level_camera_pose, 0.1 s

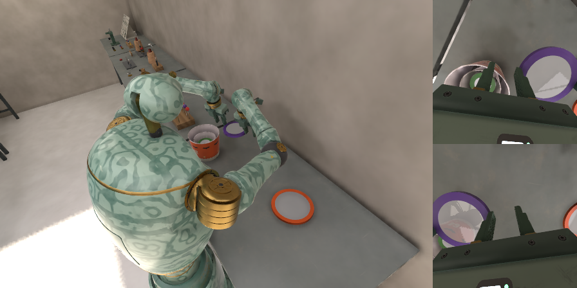R 82 684 891, 15 98 15, 76 -2 -65, 39. L -57 685 1007, 13 97 18, 77 1 -64, 39. Base. Camera 1621, -7 63 77, 99 12 0
R521671473515598515576498435039 L486671502513597518577501436039 B500500500

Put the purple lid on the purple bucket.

R509670475513598517579500439040 L474670502512598517580500440040
